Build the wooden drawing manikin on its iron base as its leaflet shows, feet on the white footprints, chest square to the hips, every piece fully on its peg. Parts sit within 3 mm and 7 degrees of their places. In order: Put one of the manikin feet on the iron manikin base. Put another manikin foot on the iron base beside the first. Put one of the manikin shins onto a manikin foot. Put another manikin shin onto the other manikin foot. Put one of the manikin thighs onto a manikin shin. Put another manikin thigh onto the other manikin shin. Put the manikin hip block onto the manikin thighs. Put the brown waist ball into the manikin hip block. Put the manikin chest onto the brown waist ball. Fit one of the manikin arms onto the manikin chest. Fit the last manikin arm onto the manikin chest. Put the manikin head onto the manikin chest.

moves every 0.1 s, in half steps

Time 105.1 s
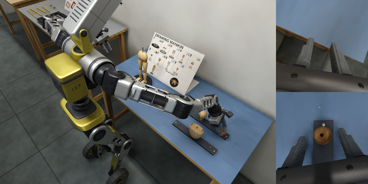C546 R619738398545584469443500418061e544657378 L444709558548582468444501417031e358642541

R509516494
R504508498
hold
hold
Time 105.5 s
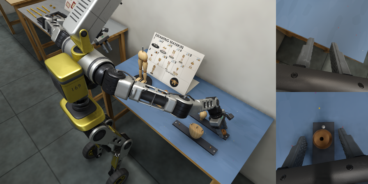C546 R621740398545584469443500418061e544658380 L444709558548582468444501417031e358642541

hold
R501500498500500500460
R501500498500500500460
R500500500500500500460
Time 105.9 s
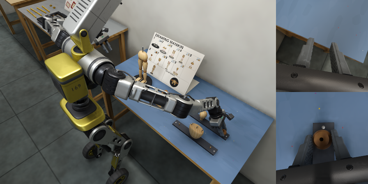C546 R621740398545584469443500418034e544658380 L444709558548582468444501417031e358642541

R499500502500500500490
R500490500500500500490
R500474500500500500490
R499456502
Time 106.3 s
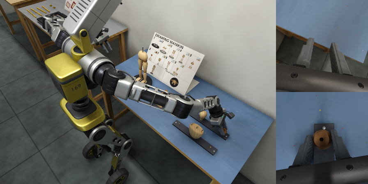C546 R621737398545584469443500418034e544657378 L444709558548582468444501417031e358642541

R498446503
R485436514500498503500
R465424532500494503500
R444420551500492500500
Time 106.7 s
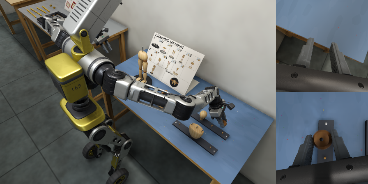C546 R615721403546584471445500416034e544650372 L444709558548582468444501417031e358642541

R431426564500490500500
R423430571500486500500
R421432574499484502500e501476496
R420432576499484502500e505474506
